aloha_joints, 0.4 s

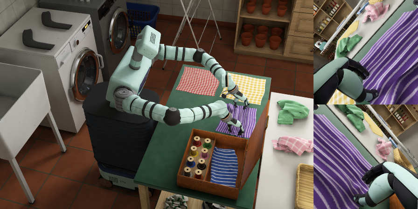R joints 109 44 -94 72 -129 63 -131, 726 -108 13, 1 0 -100, 100 -1 1, 35, tips 13 15 104, 17 63 106, 3 64 105. L joints 94 40 -65 71 75 -81 79, 726 99 13, 1 0 -100, -100 -1 -1, 35, tips 13 -16 104, 17 -63 105, 4 -64 105. Torso joints 114. Base. Camera 791 -1501 1550, -25 67 -69, 95 30 -5
[1.638, 0.693, -1.134, 1.239, 1.303, -1.418, 1.385, 0.44, 0.013, -0.016, 0.104, 0.017, -0.063, 0.105, 0.004, -0.064, 0.105, 1.908, 0.767, -1.644, 1.259, -2.249, 1.096, -2.294, 0.44, 0.013, 0.015, 0.104, 0.017, 0.063, 0.106, 0.003, 0.064, 0.105, 0.114, 0.000, 0.000, 0.000]

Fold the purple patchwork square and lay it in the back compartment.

[1.632, 0.687, -1.136, 1.231, 1.294, -1.408, 1.380, 0.44, 0.013, -0.015, 0.104, 0.017, -0.064, 0.105, 0.004, -0.064, 0.105, 1.903, 0.762, -1.644, 1.251, -2.248, 1.092, -2.296, 0.44, 0.013, 0.015, 0.104, 0.017, 0.063, 0.106, 0.003, 0.063, 0.105, 0.114, 0.000, 0.000, 0.000]
